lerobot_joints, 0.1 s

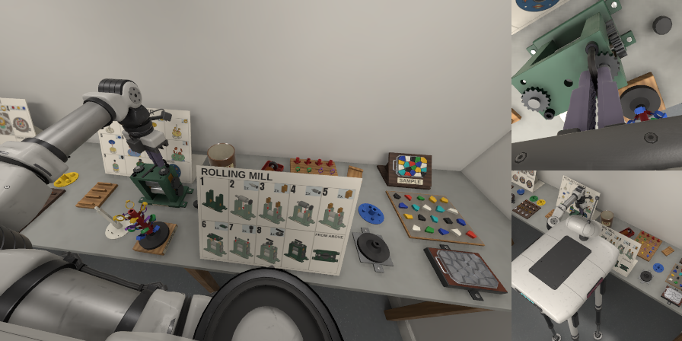R joints -93 108 86 90 72 93 16, 613 393 1069, 0 1 -100, -24 -97 -1, 5. Torso joints 664. Base. Head 9 46. Camera 250 12 1457, 69 10 -72, 15 -99 0
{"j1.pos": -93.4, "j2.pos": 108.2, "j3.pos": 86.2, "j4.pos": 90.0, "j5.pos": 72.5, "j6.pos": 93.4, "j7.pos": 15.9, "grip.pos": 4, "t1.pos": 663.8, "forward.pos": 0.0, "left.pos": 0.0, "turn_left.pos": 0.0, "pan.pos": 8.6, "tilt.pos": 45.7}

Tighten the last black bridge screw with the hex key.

{"j1.pos": -93.4, "j2.pos": 108.1, "j3.pos": 86.3, "j4.pos": 89.9, "j5.pos": 72.5, "j6.pos": 93.3, "j7.pos": 16.0, "grip.pos": 14, "t1.pos": 663.6, "forward.pos": 0.2, "left.pos": 0.1, "turn_left.pos": 0.0, "pan.pos": 8.4, "tilt.pos": 45.7}
